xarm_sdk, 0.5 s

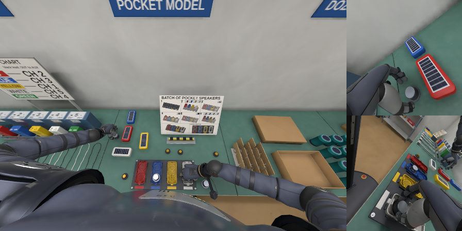R 234 -52 36, 0 0 -100, -18 98 0, 24, tips 15 25 124, 25 63 126, 5 65 125, -10 43 56, -22 42 50. L 407 505 45, 0 0 -100, -96 -27 0, 51, tips 15 -14 124, 24 -79 126, 6 -79 125, -10 -40 66, -21 -39 59. Base. Camera 121 14 801, 57 11 -81, 20 -98 0
right.set_servo_cartesian([234.0, -51.9, 36.3, 179.9, -0.1, -169.6])
right.set_gripper_position(216)
right.move_thumb(14.6, 24.9, 124.4)
right.move_index(24.7, 63.3, 125.6)
right.move_middle(5.4, 65.2, 125.1)
right.move_ring(-10.1, 43.3, 55.7)
right.move_little(-22.0, 42.0, 50.5)
left.set_servo_cartesian([407.3, 505.3, 45.0, -179.9, 0.2, -74.4])
left.set_gripper_position(450)
left.move_thumb(15.2, -13.6, 124.4)
left.move_index(23.6, -79.4, 125.6)
left.move_middle(6.0, -79.4, 125.5)
left.move_ring(-10.0, -40.0, 66.0)
left.move_little(-21.3, -39.0, 59.5)
base.move(0.0, 0.0, 0.0)

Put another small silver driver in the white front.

right.set_servo_cartesian([233.6, -52.8, 39.8, 179.9, -0.1, -172.1])
right.set_gripper_position(358)
right.move_thumb(14.6, 15.8, 124.6)
right.move_index(24.9, 75.5, 125.8)
right.move_middle(5.4, 75.0, 125.5)
right.move_ring(-10.1, 42.3, 57.7)
right.move_little(-22.0, 41.0, 51.5)
left.set_servo_cartesian([406.8, 503.8, 26.8, -179.9, 0.2, -74.4])
left.set_gripper_position(287)
left.move_thumb(15.3, -22.3, 124.4)
left.move_index(23.6, -68.0, 125.6)
left.move_middle(6.0, -69.2, 125.5)
left.move_ring(-10.1, -40.3, 65.5)
left.move_little(-21.0, -38.9, 59.5)
